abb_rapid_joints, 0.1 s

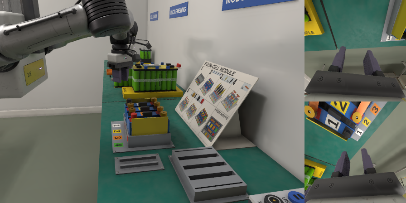R joints 109 19 -102 112 105 -78 133, 418 -7 966, 0 1 -100, -68 -73 0, 31. L joints 106 47 -98 116 102 -89 56, 460 200 989, 0 0 -100, -20 -98 0, 46. Torso joints 230. Base. Camera 413 -902 1164, 15 94 -32, 99 -15 2
T_ROB_R: MoveAbsJ [108.8,19.0,-102.3,112.4,104.5,-77.6,133.0], vmax, fine, tool0;
T_ROB_R: g_MoveTo 31.1;
T_ROB_L: MoveAbsJ [106.5,47.3,-98.1,115.7,101.6,-88.8,55.9], vmax, fine, tool0;
T_ROB_L: g_MoveTo 45.9;
Set_torso [229.7];
Set_base [0.0,0.0,0.0];

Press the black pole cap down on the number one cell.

T_ROB_R: MoveAbsJ [111.0,19.4,-100.3,116.3,106.7,-78.5,136.5], vmax, fine, tool0;
T_ROB_R: g_MoveTo 60.0;
T_ROB_L: MoveAbsJ [106.5,47.3,-98.1,115.6,101.6,-88.9,55.8], vmax, fine, tool0;
Set_base [-0.1,0.0,0.0];
